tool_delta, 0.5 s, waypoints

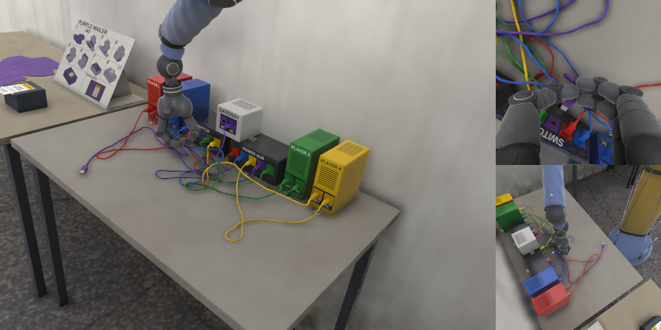R -159 624 1187, 13 99 0, -98 13 18, 0, tips 0 -11 158, 15 5 160, -15 7 160. Base. Camera 673, 5 50 87, 99 -11 0

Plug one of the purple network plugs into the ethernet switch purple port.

R461478506498495496501t500507496i500493496m500495497 B500500500
